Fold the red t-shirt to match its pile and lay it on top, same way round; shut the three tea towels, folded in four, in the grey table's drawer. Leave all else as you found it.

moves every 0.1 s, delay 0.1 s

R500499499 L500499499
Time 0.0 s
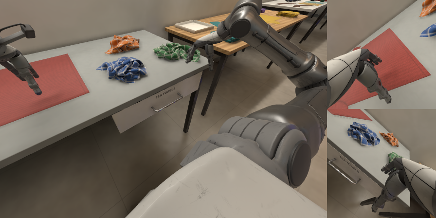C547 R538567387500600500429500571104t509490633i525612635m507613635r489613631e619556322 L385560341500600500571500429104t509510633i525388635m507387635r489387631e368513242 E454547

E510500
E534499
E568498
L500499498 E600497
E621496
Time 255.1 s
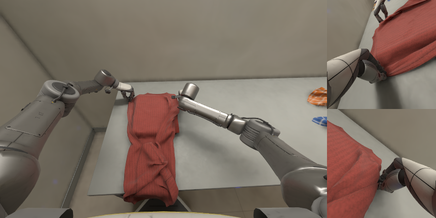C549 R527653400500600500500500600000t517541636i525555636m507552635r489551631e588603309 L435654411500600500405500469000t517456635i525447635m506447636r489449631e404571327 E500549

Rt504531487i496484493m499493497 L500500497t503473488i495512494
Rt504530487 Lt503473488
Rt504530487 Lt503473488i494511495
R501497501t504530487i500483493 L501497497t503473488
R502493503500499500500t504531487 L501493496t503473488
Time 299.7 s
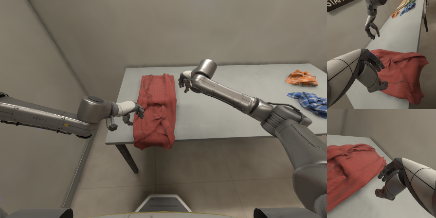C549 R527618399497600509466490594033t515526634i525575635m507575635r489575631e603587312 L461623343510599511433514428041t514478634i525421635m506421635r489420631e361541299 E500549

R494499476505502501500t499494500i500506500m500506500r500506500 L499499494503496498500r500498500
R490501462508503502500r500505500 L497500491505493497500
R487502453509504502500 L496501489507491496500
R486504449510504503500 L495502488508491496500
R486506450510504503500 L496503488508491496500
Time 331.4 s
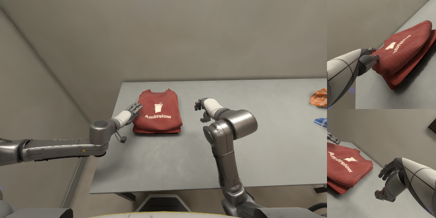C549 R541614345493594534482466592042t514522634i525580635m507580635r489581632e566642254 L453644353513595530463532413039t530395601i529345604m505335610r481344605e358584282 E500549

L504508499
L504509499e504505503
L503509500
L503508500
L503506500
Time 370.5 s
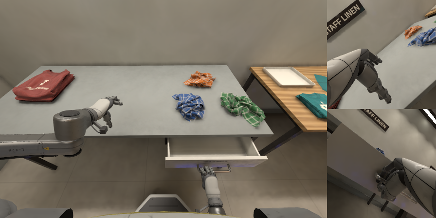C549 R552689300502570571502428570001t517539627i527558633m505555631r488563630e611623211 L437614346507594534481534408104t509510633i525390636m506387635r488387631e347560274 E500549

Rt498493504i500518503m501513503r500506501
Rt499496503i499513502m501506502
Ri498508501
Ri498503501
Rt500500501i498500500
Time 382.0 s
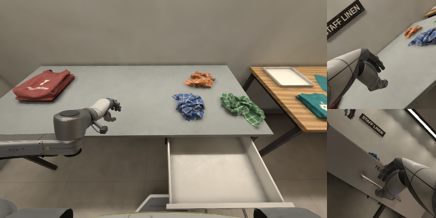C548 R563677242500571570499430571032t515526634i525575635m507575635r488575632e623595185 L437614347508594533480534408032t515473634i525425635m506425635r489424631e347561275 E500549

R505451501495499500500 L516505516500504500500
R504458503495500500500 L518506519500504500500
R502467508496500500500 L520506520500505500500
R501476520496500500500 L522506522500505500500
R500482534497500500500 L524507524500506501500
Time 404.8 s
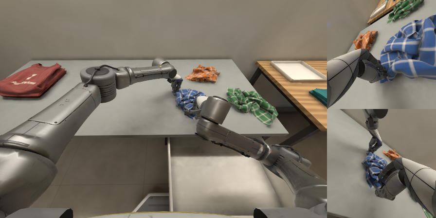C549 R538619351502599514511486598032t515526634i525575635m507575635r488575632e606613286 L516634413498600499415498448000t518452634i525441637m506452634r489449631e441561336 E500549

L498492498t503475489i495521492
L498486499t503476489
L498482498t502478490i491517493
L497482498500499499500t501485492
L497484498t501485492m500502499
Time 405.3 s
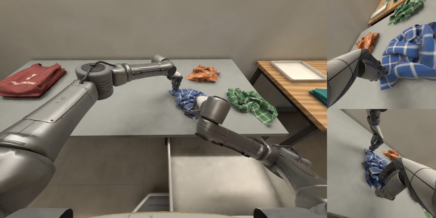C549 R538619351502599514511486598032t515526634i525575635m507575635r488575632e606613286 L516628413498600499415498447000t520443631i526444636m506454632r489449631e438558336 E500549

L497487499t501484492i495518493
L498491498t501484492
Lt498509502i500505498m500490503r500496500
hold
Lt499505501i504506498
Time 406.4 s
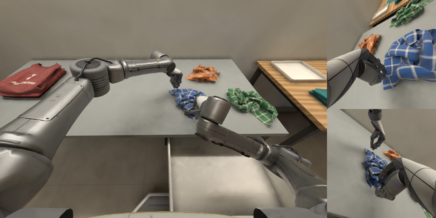C549 R538619351502599514511486598032t515526634i525575635m507575635r488575632e606613286 L515624412499600499415498447004t517458633i526436636m506440634r489434632e436556336 E500549

Lm501486501r500491499
Li499494500
hold
Lt500500501i499501499
Lt500499500
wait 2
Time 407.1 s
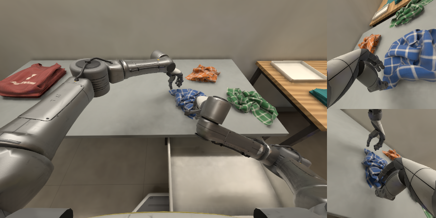C549 R538619351502599514511486598032t515526634i525575635m507575635r488575632e606613286 L515624412499600499415498447039t514477634i524422635m507421636r489421631e436556336 E500549

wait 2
L499499499500501500500
L500500500500503500500
L500503501500506499500
L500506502501509498500
L499508501502511498500
L499510499501508498500
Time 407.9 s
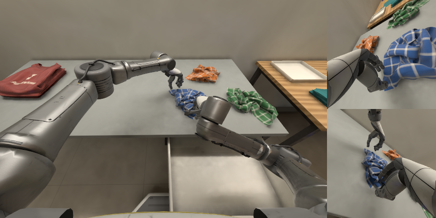C549 R538619351502599514511486598032t515526634i525575635m507575635r488575632e606613286 L516627414500600500410500456039t514477634i524422635m507421636r489421631e441560335 E500549

L499510499
L500510498
L499510498
L499509498
L499506498
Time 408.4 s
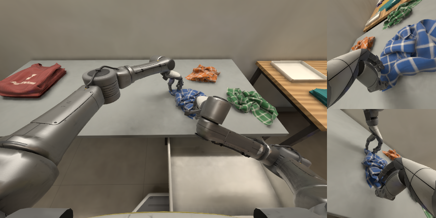C549 R538619351502599514511486598032t515526634i525575635m507575635r488575632e606613286 L516633414502600500408501461039t514477634i524422635m507421636r489421631e444564335 E500549

L499503498
hold
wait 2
L498500498
L498502498
Lt500501501
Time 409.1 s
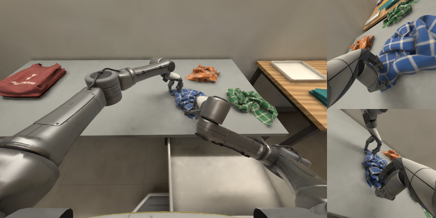C549 R538619351502599514511486598032t515526634i525575635m507575635r488575632e606613286 L516634414501600500408501461039t514476634i524422635m507421635r489421631e444565334 E500549

hold
Lm499500500
Lt500502500
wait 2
Lm501500500
Lt500502501
Lt500503501
hold
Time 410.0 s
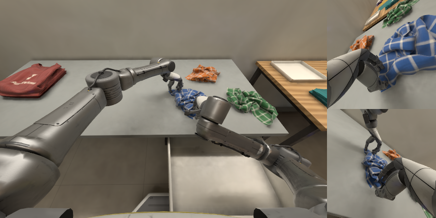C549 R538619351502599514511486598032t515526634i525575635m507575635r488575632e606613286 L516634414501600500408501461039t514476634i524422635m507421635r489421631e445565335 E500549

hold
Lt500497500i500503500m500504500r500503500
L497501497t501493500i500506500m500507500r500506500
L496502497t502490500i500509500m500510500r500509500
L496502497501500499500t502489500i500510500m500510500r500510500
L497502496t501496500i500505500m500505500r500504500
L497502496t501496500i500505500m500504500r500504500
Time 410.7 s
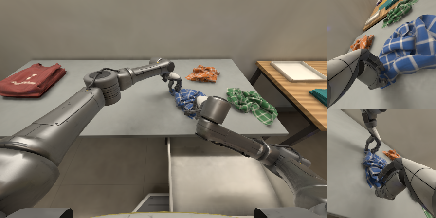C549 R538619351502599514511486598032t515526634i525575635m507575635r488575632e606613286 L515634414501600501408501461018t516467634i524433635m507433635r489432631e442565335 E500549

L497502497t500497499i500502499m500501499r500505500
L496502497t501491498i500505499m500503499r500507500
L497502496t501485495i499508497m499505498
L497502496t501486496r500503500
Lt500491497i499505498m500504499r500502500
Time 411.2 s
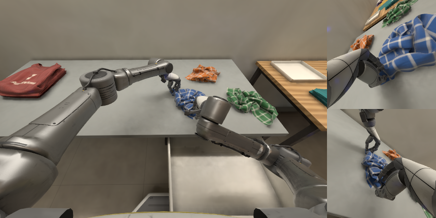C549 R538619351502599514511486598032t515526634i525575635m507575635r488575632e606613286 L514635413501600501408502461003t517457632i524439634m507437634r489439631e440565335 E500549

L498501498t500492497
L498502498t500493498r500501500
Lt500495498i500505499r500501500
Lt499497499i500504499m500501500
Lt499499500i500503500r500501500
Lt499501500i500502500
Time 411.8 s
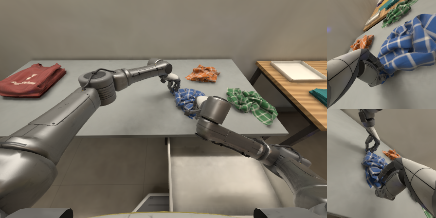C549 R538619351502599514511486598032t515526634i525575635m507575635r488575632e606613286 L513635413502600501408502461001t518456632i525439634m507439634r489442631e439565335 E500549

Lt499502500i500501500
Lt499502501m500500501r500501500
Lt499503502i500499501
hold
Lr500501500
Lt500501500i500500501m500501500
Lt500496498i500503499m500502499r500501500
L499502498499500501500t501490497i499506498m500504499r500501500
Lt501486495i499507497m499505498
Lt501487495
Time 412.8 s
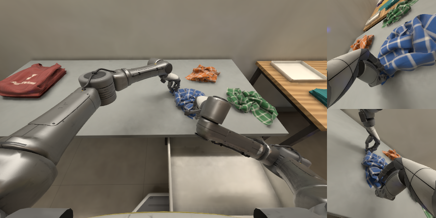C549 R538619351502599514511486598032t515526634i525575635m507575635r488575632e606613286 L513635413502600501408502461001t517457633i524441635m507440634r489444631e440565335 E500549

Lt501487495i499507497
L499501498t501487495
Lt501487495
Lt501487495
Lt501487495
Lt501487495
L499500497t501487495
L499498497t501487495
L498494498t501487495
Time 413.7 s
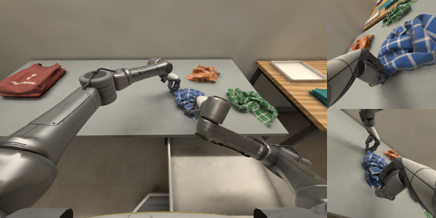C549 R538619351502599514511486598032t515526634i525575635m507575635r488575632e606613286 L513634413501600500408501461000t517457633i525440635m506441634r489444631e439565335 E500549

L498489498t501487495
L498484498t501487495
L498482498t501487495
L497482498t501487495
L498485498500501500500t501487495
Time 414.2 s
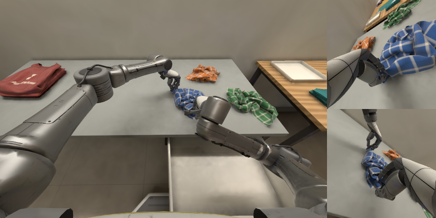C549 R538619351502599514511486598032t515526634i525575635m507575635r488575632e606613286 L512627413501600500408501461000t517457633i525440635m506441634r489444631e436561335 E500549

L498488499t501487495
L499493498t501487496
Lt501487496
Lt501487495
Lt501487495i498509497r500501500
Lt501487495
Lt501487495
Lt501487495i499509497
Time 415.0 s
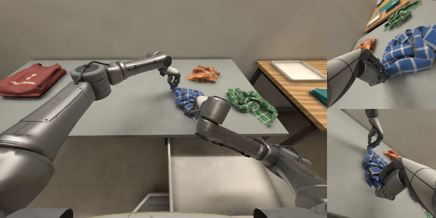C549 R538619351502599514511486598032t515526634i525575635m507575635r488575632e606613286 L512625413501600500408501461000t518456633i524440635m506441635r489445631e436559336 E500549

L498498498t501487495
L493493496501499499500t501487495
L487488494501498498500t501487495
L479482492501497498500t501487495e468489498
L475479490501496497500t501487495
L473477488501496496500t501487495
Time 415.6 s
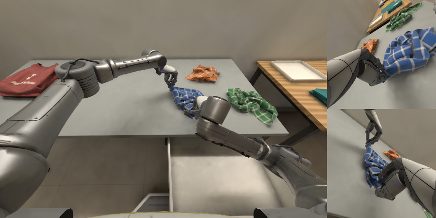C549 R538619351502599514511486598032t515526634i525575635m507575635r488575632e606613286 L505618410504600502410504458000t518456633i525440635m506441635r489445631e421555335 E500549

L472479488501496497500t501487495
L472480488501496497500t501487495
L473482487501497497500t501487495
L472483486501497497500t501487495
L472485486501497497500t501487495e469491488
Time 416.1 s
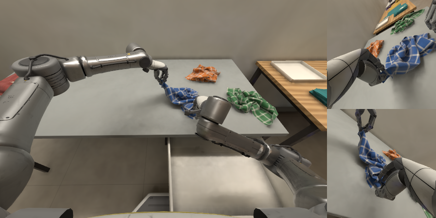C549 R538619351502599514511486598032t515526634i525575635m507575635r488575632e606613286 L491608404509599506413511452000t518456633i525440635m506441635r489445631e400550330 E500549

L471485486501496497500t501487495
L471485486501496498500t501487495
L472486485501497498500t501487495
L472487485501497498500t501487495
L471487484501497498500t501487495
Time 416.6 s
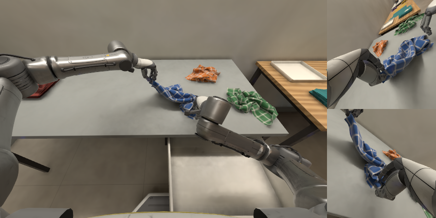C549 R538619351502599514511486598032t515526634i525575635m507575635r488575632e606613286 L476601397513599510417516446000t518456633i525440635m506441635r489445631e383546321 E500549

L471487484501497498500t501487495
L471488484501496498500t501487495m500505498
L471489483501496498500t501487495
L470491482501497497500t501487495e474491475
L470491482501497497500t501487495
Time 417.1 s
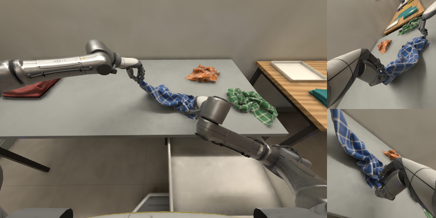C549 R538620351502599514511486598032t515526634i525575635m507575635r488575632e606613286 L460595389516598513422521442000t518456633i525440635m506441635r489445631e368543308 E500549

L470491482501497498500t501487495
L471493482500497498500t501487495
L477495486500497498500t501487495
L484497489500498499500t501487495
L493498494t501487495
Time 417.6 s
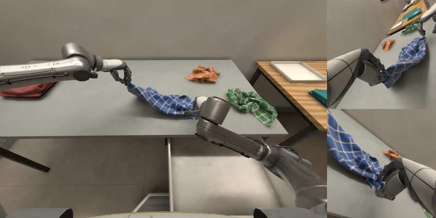C549 R538620351502599514511486598032t515526634i525575635m507575635r488575632e606613286 L447593382519597516426525438000t518456633i525440635m506441635r489445631e358540295 E500549

Lt501487495
Lt501487495
L501499499t501487495
Lt501487495
Lt501487495
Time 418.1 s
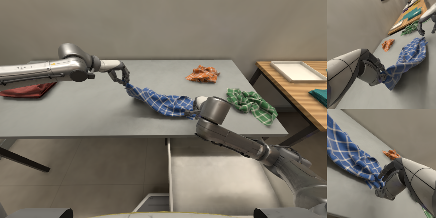C549 R538620351502599514511486598032t515526634i525575635m507575635r488575632e606613286 L446593381519597516426524438000t518456633i525440635m506441635r489445631e357539295 E500549

L502499499t501487495
Lt501487495
Lt501487495
Lt501487495
L501499499t501487495
Lt501487495
L499499500t501487495
L495499502t501487495
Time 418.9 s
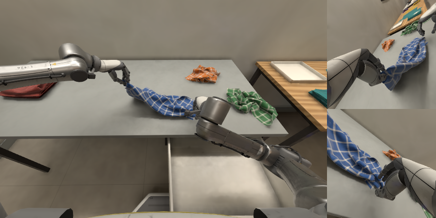C549 R538620351502599514511486598032t515526634i525575635m507575635r488575632e606613286 L446593382519597515426524438000t518456633i525440635m506441635r489445631e357540295 E500549

L489499505t501487495
L482499509t501487495
L477498513t501487495
L475498514t501487495
L475498514t501487495
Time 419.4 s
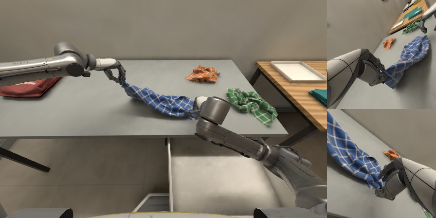C549 R538620351502599514511486598032t515526634i525575635m507575635r488575632e606613286 L438593387519597515426525438000t518456633i525440635m506441635r489445631e357538294 E500549

L474499513t501487495
L474499513t501487495
L474499513t501487495
L475499514t501487495
L475499514t501487495
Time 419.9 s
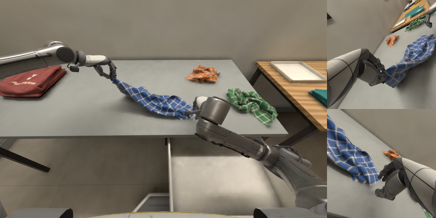C549 R538620351502599514511486598032t515526634i525575635m507575635r488575632e606613286 L424593394519597516426525438000t518456633i525440635m506441635r489445631e357540294 E500549

L477499513t501487495
L481498510t501487495
L487498507t501487495e504500505
L494498503t501487495
L499498500t501487495
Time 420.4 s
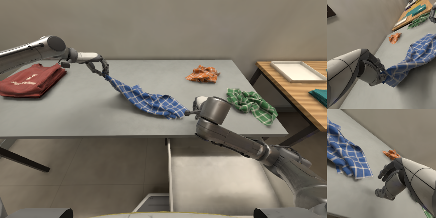C549 R538620351502599514511486598032t515526634i525575635m507575635r488575632e606613286 L414593400519597515426525438000t518456633i525440635m506441635r489445631e358542295 E500549

Lt501487495
Lt501487495
Lt501487495
Lt501487495
R500499499t500499500i500501500m500502500r500502500 Lt501487495
R495498499501497500500t499496500i500504500m500504500r500504500 Lt501487495
R488496498502494500500 Lt501487495
